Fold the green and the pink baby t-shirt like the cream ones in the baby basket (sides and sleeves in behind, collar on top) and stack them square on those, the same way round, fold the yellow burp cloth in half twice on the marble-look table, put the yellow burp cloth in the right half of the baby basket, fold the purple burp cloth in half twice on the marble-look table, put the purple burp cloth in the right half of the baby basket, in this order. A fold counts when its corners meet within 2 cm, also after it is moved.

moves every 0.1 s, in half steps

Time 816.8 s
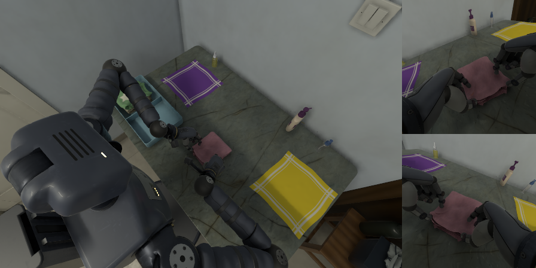C563 R507705313476593529572496569019t515524624i515571625m507543574r490540566l479539559e555672222 L490705334524593471418504442018t515476625i515429625m506456574r490460566l478461559e407640392

R501470498492500506500e514476514 L500472503495502509500
R509474505493500505500 L508474506495500506500
R515478513496500505500 L514478512496500505500
R523480519496500505500 L521482518497500503500
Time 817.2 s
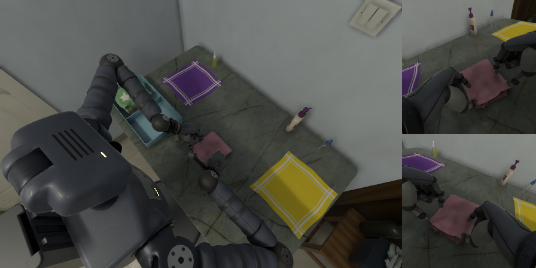C563 R509700315473593525572502569019t515524624i515571625m507543574r490540566l479539559e558668225 L492700335520593468418498443018t515476625i515429625m506456574r490460566l478461559e408633392

R531482526 L530484523497500503500
R535486530497500503500 L535486527498500506500
R537490531496500505500 L536488528
R535494530 L535492527497500503500e516478500
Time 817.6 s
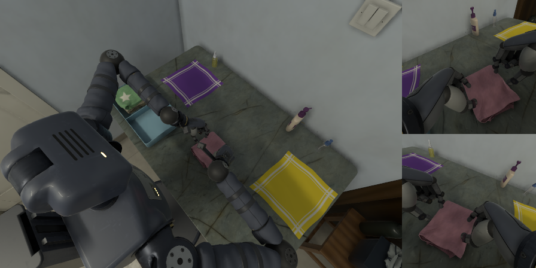C563 R517697321470593523572506569019t515524624i515571625m507543574r490540566l479539559e559664227 L500697341517593467418494443018t515476625i515429625m506456574r490460566l478461559e410629392

R532496527499498502500 L531496526e517478499
R529500524499498502500 L529500524499498502500e517488499
R529502524499500502500 L528502523497498503500
R529504524499500502500e504488508 L529504524
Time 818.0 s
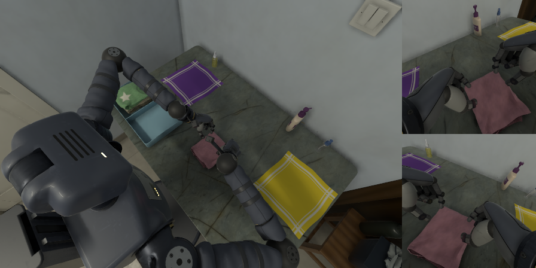C563 R523697327469592521571508570019t515524624i515571625m507543574r490540566l479539559e560662229 L506697347516592465419492442018t515476625i515429625m506456574r490460566l478461559e414626392

R530508523 L529508524
R530510523499498502500 L529510524499500502500
R529510522 L529512522499498502500
R527512520499500502500 L527512520
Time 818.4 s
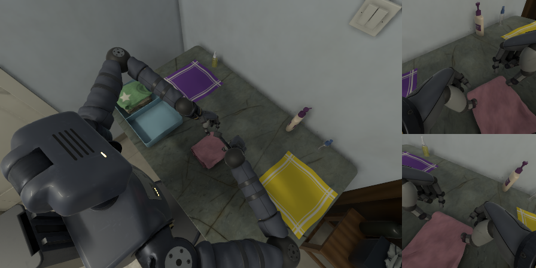C563 R530700332467592520570510571019t515524624i515571625m507543574r490540566l479539559e561661230 L513700352515592464419490442018t515476625i515429625m506456574r490460566l478461559e418626392

R523514519 L523512519
R517510514 L517510514499500502500
R511508509500500500500 L511508509
L506504505
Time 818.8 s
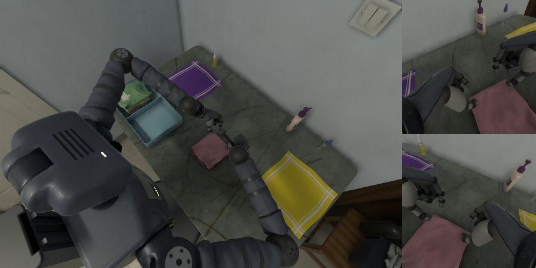C563 R533702335467592519570510570019t515524624i515571625m507543574r490540566l479539559e560661232 L516702355514592464419489442018t515476625i515429625m506456574r490460566l478461559e421627391

hold
R500500500
hold
hold
R500502500 L500504500
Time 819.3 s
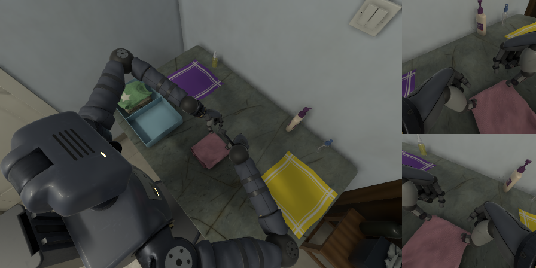C563 R533702335467592520570510570019t515524624i515571625m507543574r490540566l479539559e560661232 L516702355514592464419490442018t515476625i515429625m506456574r490460566l478461559e421627391

R500506500 L500508500
R502512501 L500512500
R504516501 L502516501501500498500
R503520500501502498500 L500520503
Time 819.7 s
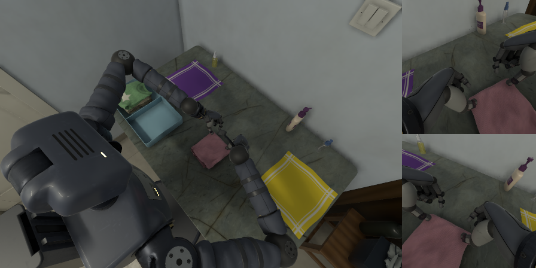C563 R534705335467592520570510570019t515524624i515571625m507543574r490540566l479539559e560662232 L517705355515592464419490442018t515476625i515429625m506456574r490460566l478461559e422629391

R503524500 L500522503e506506500
R502524501 L502522504
R503522503 L503522503501498498500
R503520503 L500522503
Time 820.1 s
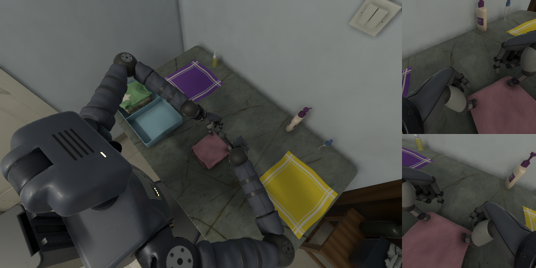C563 R535710336468592520571510570019t515524624i515571625m507543574r490540566l479539559e559665231 L517710356515592465420491441018t515476625i515429625m506456574r490460566l478461559e423631391

R503516503501502498500 L500518503
R502512501 L502514501
R500510500 L502508501
L502504501
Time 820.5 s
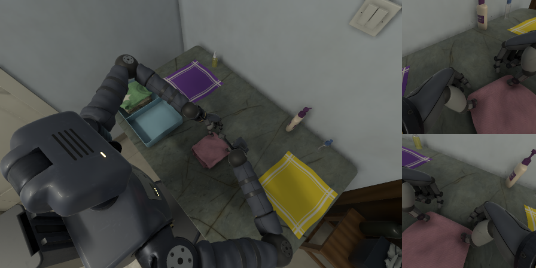C563 R535713336468592521572509569019t515524624i515571625m507543574r490540566l479539559e558666231 L517713356516592465420491441018t515476625i515429625m506456574r490460566l478461559e423633391

hold
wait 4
R500502500 L498502499
R500504500 L500504497
R499504502 L501506498
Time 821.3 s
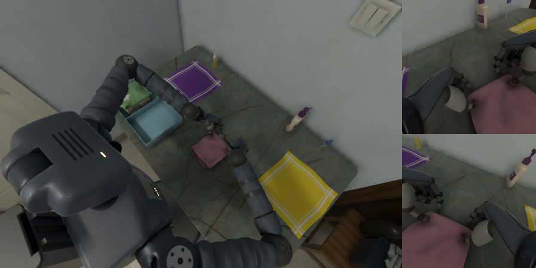C563 R535713336468592521572509569019t515524624i515571625m507543574r490540566l479539559e558667231 L517713356516592465420491441018t515476625i515429625m506456574r490460566l478461559e423634391

R499504502 L501508498t500500499
L501508498
hold
R499504502 L501504498
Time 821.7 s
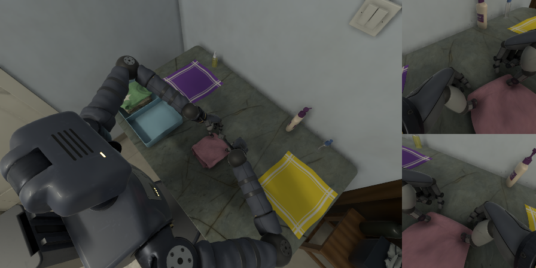C563 R535713336468592521572509569019t515524624i515571625m507543574r490540566l479539559e558667231 L517714356516592465420491441019t515477624i515429625m506456574r490460566l478461559e424635391

L501506498
hold
R500502500 Lt499499501
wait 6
R499504502
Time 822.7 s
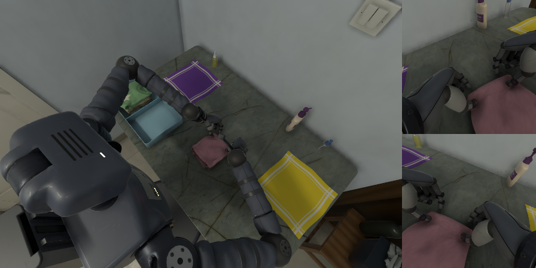C563 R535714336468592521572509569019t515524624i515571625m507543574r490540566l479539559e558667231 L518714356516592465420491441018t515476624i515429625m506456574r490460566l478461559e424635391

L500508497
hold
R502504501
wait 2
R499504502t500501500 Lt499499500
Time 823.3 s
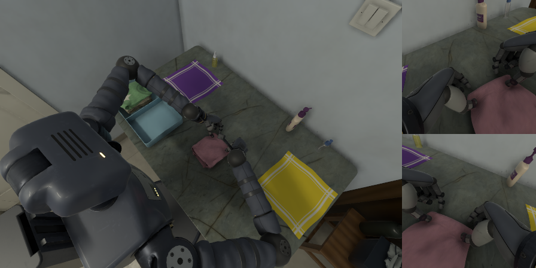C563 R535714336468592521572509569019t515524624i515571625m507543574r490540566l479539559e557667231 L518714355516592465420491441018t515476624i515429625m506456574r490460566l478461559e424635391

R499504502499500502500t500505500i500495500 L500508500500500503500t500495500i500505500
R498504499496500505500 L498508499499500504500
R498504499495500506500i500495500 L497506497496500505500i500505500
R498504499496500505500t499504500i500495500 L497506497495500506500t499495500i500505500
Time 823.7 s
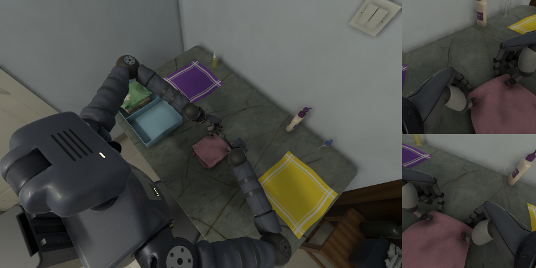C563 R534714336465592519571513569013t515527624i515566625m507543574r490540566l479539559e558667232 L517714355513592463420488441012t516472624i515434626m506456574r490460566l478461559e425634391

R498502499496500505500t499504500i500495500 L498508499495500506500t499496500i500505500
R498502499495500506500t500504500i501495500 L498506499496500505500t499496500i500506500
R498504499496500505500t500504500i501495500 L497506497496500505500t499495500i500506500
R498504499496500505500t500505500i501495500 L497506497496500505500t499495500i500506500
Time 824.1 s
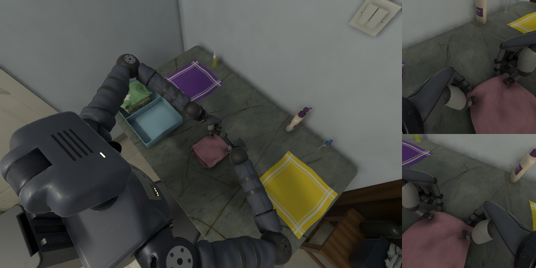C563 R533714335462591516570518569006t515531624i516560626m507544574r490540566l479539559e558667233 L516714355510591460421483442005t515469625i516440626m506456575r490460566l478461559e426632391

R498502499495500506500i500494500 L497506497496500505500t500495500i501507500
R497504497495500506500t499505500i500494500 L498508496495500506500t500494500i501507500
R497504497496500505500t500506500i501493500 L497508497495500506500t499494500i501508499
R497504497496500505500i501492499 L495506496498500506500t499497499i501509497
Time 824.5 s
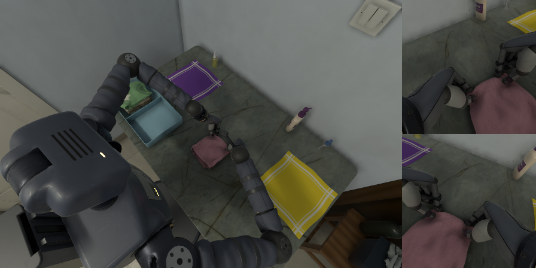C563 R532714335458590513570523568000t515535625i516556627m507544574r490540566l479539559e558666233 L516714354506590456421477443000t516465626i516445627m506456575r490460566l478461559e427631390

R496506499496500505500t499507500i501491498 L495506496498500506500t500491497i502511497m500500499
R496506499495500506500t499505499i500496499 L495508496495500506500t501482494i503518493m501500497r500500498l501499498
Rt500514496i502487496m500500499r500500499l500500499 L497506497496500505500t502473490i505525489r500500497
R498506499t502522491i504479491m500500497r500500497l500500497 L497506497t502473489i505525488m500500497l501499497
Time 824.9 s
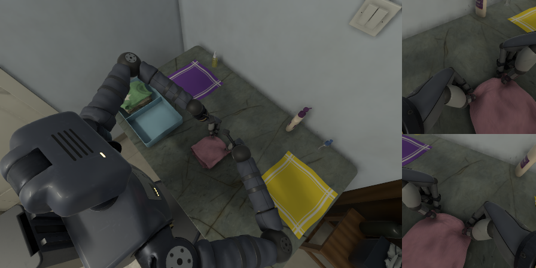C563 R532714334455589510569527567000t516536626i516553626m507544574r490540566l479539559e558666234 L515714353503589454422473443000t516464625i517448626m506456572r490460564l479460558e427630390

Rt502528488i505474487 Lm500500497r500500497
Ri505474488m500500497r500500497 L498508499m500500497r500500497l500500498
Rm500500497r500500497l501501498 Lm500500497l500500498
Rm500500497l501501498 L498508499m500500497r500500497l500500498
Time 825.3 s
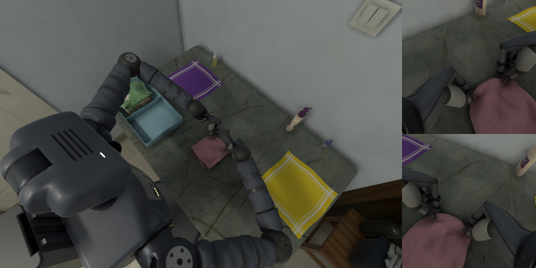C563 R532714334455589510569527568000t516536625i517551626m507544570r490540562l479540556e558666234 L515714353503589454422473443000t516464625i517449626m506456569r490460561l479460555e428630390

Rm500500497r500500497l500501498 Lm500500497l500499498
Rm500500497r500500497l500500498 Lm500500497r500499497l500499498
Rm500500497l500500498 Lm500500497l500499498
Rm500500497r500501497l500501498 Lr500499498l500499498
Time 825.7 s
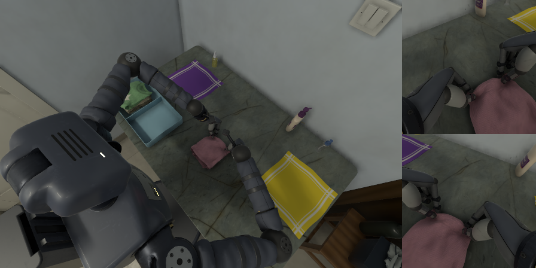C563 R532714334455589510569527568000t516536625i517551625m507544566r490540559l479540553e558666234 L515714353503589454422473443000t516464625i517449626m506456565r490459558l478459552e428630390

Rm500500497l500501498 Lm500499498r500499498
Rm500501498
Rr500501499 Lr500498499
R498500499m500501499 L496502499
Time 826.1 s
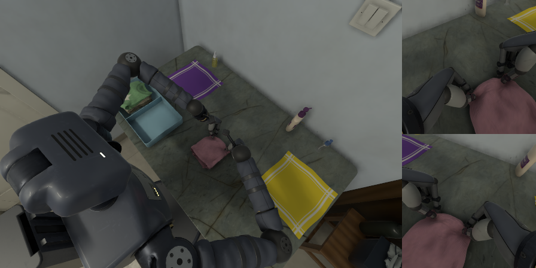C563 R532714334455589510569527568000t516536625i517551625m507545563r490541557l478541551e558666234 L515714353503589454422473443000t516464625i517449626m506455563r490458556l478458551e428630390

R497494497500500497500r499502499 L496496499501500498500
R497486497501500496500 L495488496503500497500
R497478497504502495500 L495480496504500495500
R495470496505502494500 L495472496505500494500
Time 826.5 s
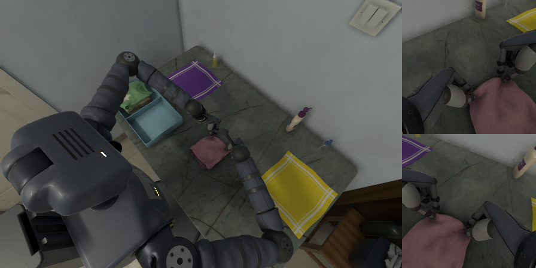C563 R531711334457590511570525567000t516536625i517551625m507545563r490543556l478542551e558665233 L514712353505589456422476443000t516463625i517449626m506455563r490457556l478458551e426629391

R495468496505500494500 L495468496505500494500
R495466496505500494500 L495466496505500494500
R495468496505500494500 L495468496507500495500
R495472496505500494500 L495472496507500495500
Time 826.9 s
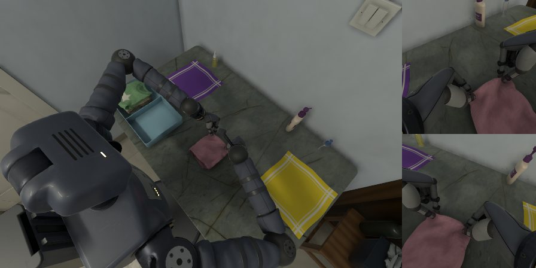C563 R530704333462591515571519568000t516536625i517551625m507545563r490543556l478542551e559663232 L513705352509591460421482442000t516463625i517449626m506455563r490457556l478458551e422627391

R495476496504500495500 L495476496504502495500
R497482497503500497500 L497482497503502497500
R498488499503500497500 L498488499501500498500e497488500
hold
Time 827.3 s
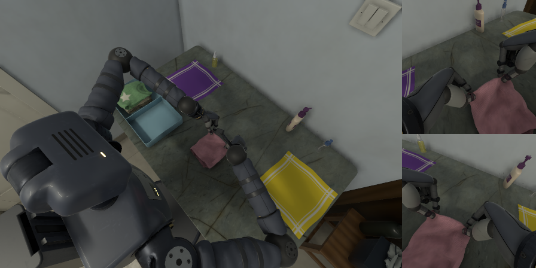C563 R530700332465592518571514568000t516536625i517551625m507545563r490543556l478542551e560662232 L513700352511592462420485442000t516463625i517449626m506455563r490457556l478458551e420625391

hold
hold
R500500500
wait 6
L500500500501500498500
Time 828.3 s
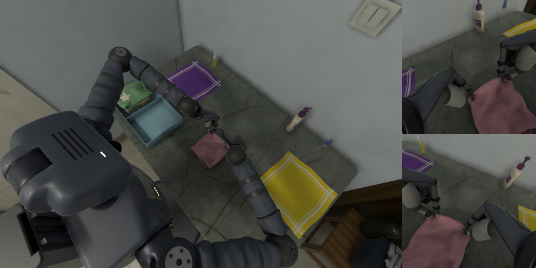C563 R530700332465592518571514569000t516536625i517551625m507545563r490543556l478542551e560662232 L513700352511592462420485442000t516463625i517449626m506455563r490457556l478458551e421625391

hold
hold
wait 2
L498498499
R497494497 L497492497
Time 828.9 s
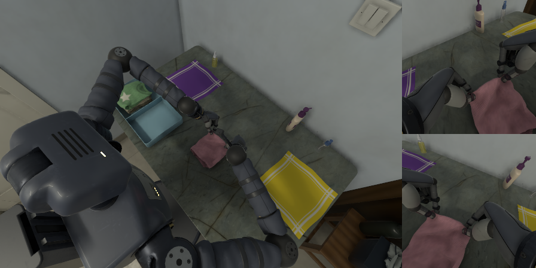C563 R530700332465592518571514569000t516536625i517551625m507545563r490543556l478542551e560662232 L513700351511592462420486442000t516463625i517449626m506455563r490457556l478458551e420625391

R495486496501500498500 L495486496501500498500
R494476495503500497500 L494478495503500497500
R492468494504500495500 L492470494503500497500
R489462491504500495500 L489464491503500497500
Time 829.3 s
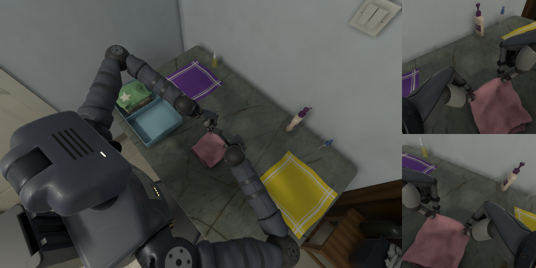C563 R528694331467592520572511569000t516536625i517551625m507545563r490543556l478542551e561660232 L511695350513592464420489441000t516463625i517449626m506455563r490457556l478458551e418623392

R489460491504500495500 L489460491504500495500
R489458491504500495500e509478502 L489456491505500494500
R491456492504500495500 L491458492504500495500e487474497
R492456494504500495500 L492456494504500495500
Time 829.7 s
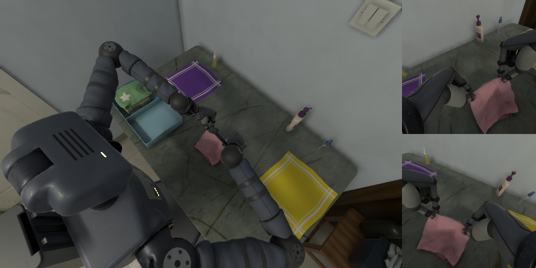C563 R526685329471593523572506569000t516536625i517551625m507545563r490543556l478542551e562656232 L509685349517593467420494441000t516463625i517449626m506455563r490457556l478458551e415619391

R494456495504500495500 L494456495504500495500
R494456495504498495500 L495456496504500495500
R495456496505498494500 L495456496505500494500
R497456497505500494500 L495458496505500494500
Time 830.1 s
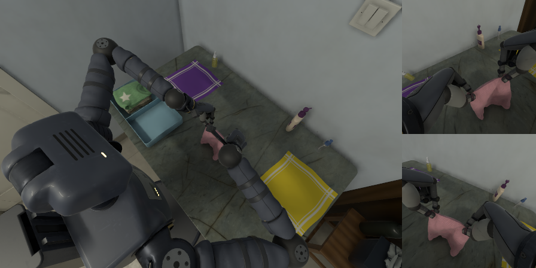C563 R526675328474593526572500569000t516536625i517551625m507545563r490543556l478542551e563652233 L508675348521593470420499441000t516463625i517449626m506455563r490457556l478458551e412615391

R497456497505500494500 L498456496505500494500
R497458497505500494500 L497456497505500494500
R497456497505500494500e505474507 L497456497505500494500e490476494
R497456497505500494500e505472507 L497456497505502494500
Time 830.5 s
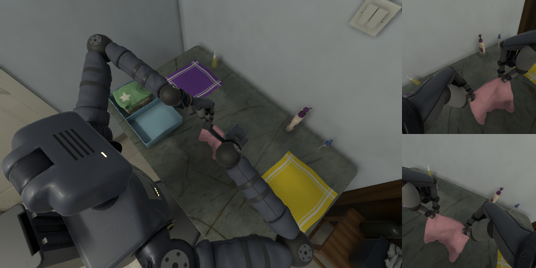C563 R525665328479593530572494569000t516537625i517551625m507545563r490543556l478542551e564648235 L508666347526593474420506441000t516463625i517449626m506455563r490457556l478458551e409611390

R497456497505500494500 L500456497505502494500
R498460499504500495500 L498460499504500495500
R498466499504500495500 L498466499505500497500
R500474500 L500474500503500497500
